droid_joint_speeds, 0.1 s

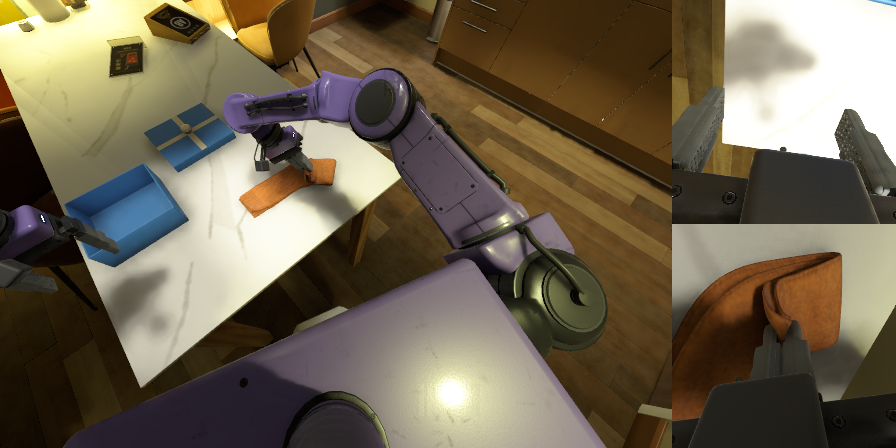R joints 103 -3 46 53 -22 -118 108, 557 -123 784, -23 -50 -84, -34 -76 55, 5. L joints 148 80 44 123 -37 -117 98, 399 338 913, 0 0 -100, 33 -94 0, 94. Torso joints 620. Base. Head -23 63. Camera 108 -24 1315, 42 -18 -89, -39 -92 0

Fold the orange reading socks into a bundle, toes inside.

[-0.06, 0.09, 0.21, 0.03, -0.14, -0.12, 0.12, 1.00, 0.01, -0.01, 0.00, 0.01, 0.02, -0.01, 0.02, 0.00, -0.003, 0.000, 0.000, 0.00, 0.00, 0.00]
